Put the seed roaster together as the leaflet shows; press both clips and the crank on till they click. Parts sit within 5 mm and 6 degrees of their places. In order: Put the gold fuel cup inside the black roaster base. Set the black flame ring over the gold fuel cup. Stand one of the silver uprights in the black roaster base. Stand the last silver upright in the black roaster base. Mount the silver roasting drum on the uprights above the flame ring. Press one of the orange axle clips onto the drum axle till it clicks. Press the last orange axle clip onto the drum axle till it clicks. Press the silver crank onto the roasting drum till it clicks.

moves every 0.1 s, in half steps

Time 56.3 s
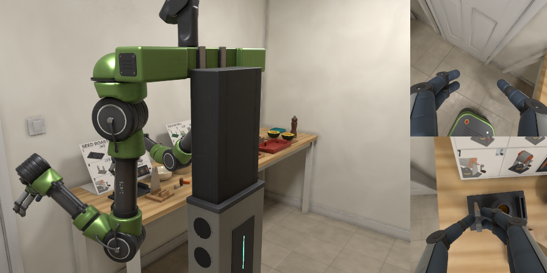C514 R384649662478594528563491578013t500483645i512514647m488513646e468610600 L347624515448582525526488596066t500542645i512459647m488459646e440632472

Rm500507500
Rt500498500i500503500m500504500
R502494499
R502478499
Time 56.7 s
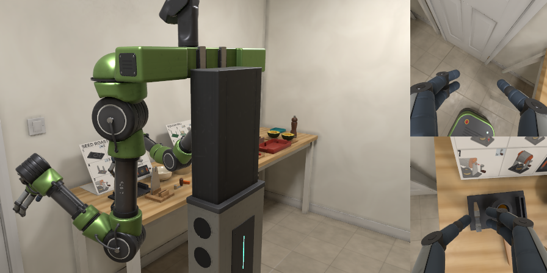C514 R384649662478594528563491578025t500478645i512521647m488521646e468610600 L347624515448582525526488596066t500542645i512459647m488459646e440632472

R503460498500502500500t500499500i500501500m500501500
R512448500500518500500m500501500
R522446501500538500500
R540454504500556500500
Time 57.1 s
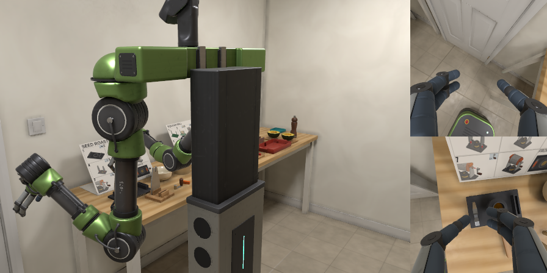C514 R385642662481594530569491572027t500477645i512522647m488522646e468610600 L347624515448582525526488596066t500542645i512459647m488459646e440632472

R557462506501566502500
R572468508501572502500
R582472512500576500500
R587474514500576500500
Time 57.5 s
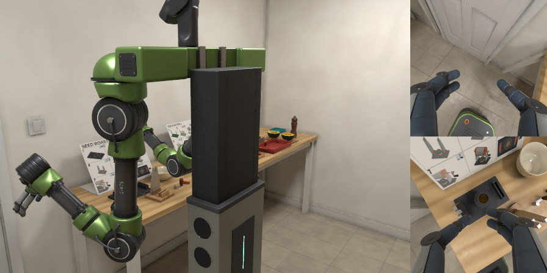C514 R396636664494594535592492538027t500477645i512522647m488522646e473615595 L347624515448582525526487596066t500542645i512459647m488459646e440632472

R590476514500576500500
R590480514502574499500
R589484512502574499500
R585488515500576500500
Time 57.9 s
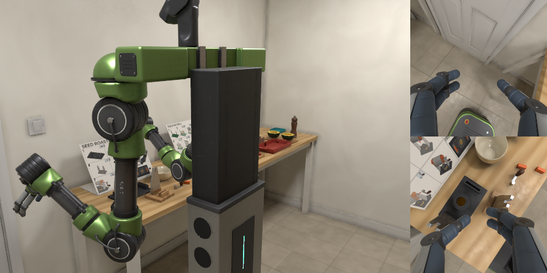C514 R411633666509594534600492495027t500477645i512522647m488522646e478619592 L347624515448582525526488596066t500542645i512459647m488459646e440632472

R581492515500576500500
R567498516500572500500
R554506512500564500500
R537520511500544500500
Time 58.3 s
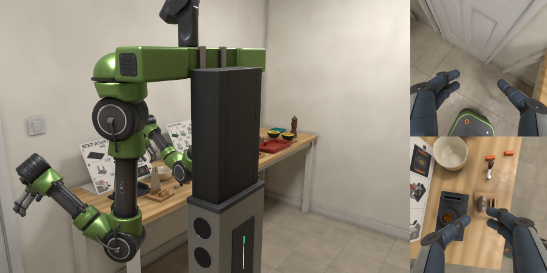C514 R424633669522594527589492454027t500477645i512522647m488522646e480620591 L347624515448582525526488596066t500542645i512459647m488459646e440632472

R524530509502524499500
R513524506502510499500
hold
hold
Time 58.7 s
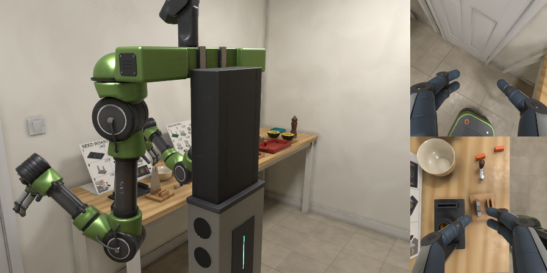C514 R427637670525594524583492445027t500477645i512522647m488522646e481621590 L347624515448582525526488596066t500542645i512459647m488459646e440632472

R502500499
hold
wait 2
R505514501t500502500i500498500m500498500
R510532506i500497499
